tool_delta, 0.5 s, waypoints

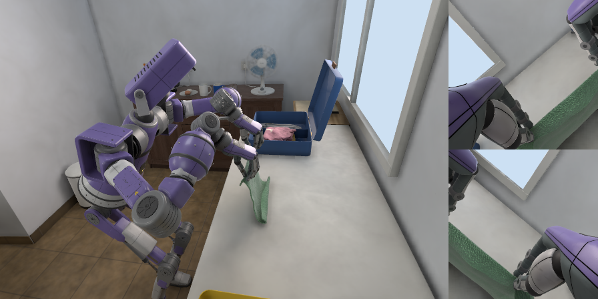R 41 499 713, 9 100 -2, 99 -9 -8, 0, tips 15 38 125, 21 52 126, 2 51 125, -13 47 122. L 77 501 878, 9 100 -2, -93 9 35, 0, tips 15 -35 125, 21 -50 126, 3 -50 124, -13 -47 122. Base. Camera 690, -4 49 87, 100 7 0

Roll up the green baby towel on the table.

R500496431499500500500t504539479i497476488m502490495r500501500 L500504430501499500500t505462480i497523488m502509495r500499500 B500500500
